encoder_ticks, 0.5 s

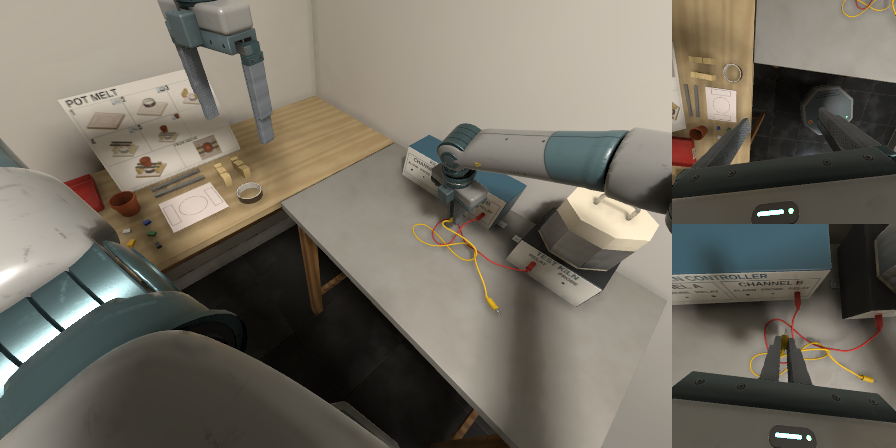R joints 96 -4 -117 70 -94 71 -75, 711 65 935, 29 -17 -94, -46 -89 1, 11. L joints 1 115 21 123 -57 93 -141, 381 437 1244, 0 0 -100, 0 -100 0, 128. Torso joints 760. Camera 119 48 1482, 54 37 -76, 57 -82 0
3142,1997,714,2845,974,2853,1194,11,2056,3359,2292,3449,1398,3106,441,128,760

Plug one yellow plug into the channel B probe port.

3094,1993,722,2716,969,2790,960,0,2057,3358,2291,3449,1398,3107,441,128,760
